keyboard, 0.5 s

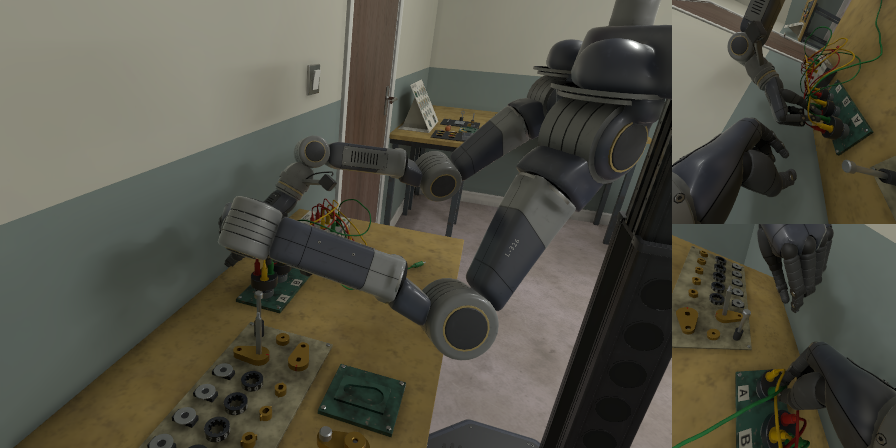R -111 442 811, 5 100 -6, -81 0 -59, 0, tips 12 37 126, 16 53 126, 6 45 64, -10 41 58, -22 41 52. L -159 375 697, -47 80 37, -18 32 -93, 8, tips 15 -30 125, 16 -64 125, 7 -43 74, -10 -40 66, -21 -39 60. Base. Camera 1333, 2 40 91, 100 -6 0

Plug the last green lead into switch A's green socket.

R> a4 r10 L> a1 f1
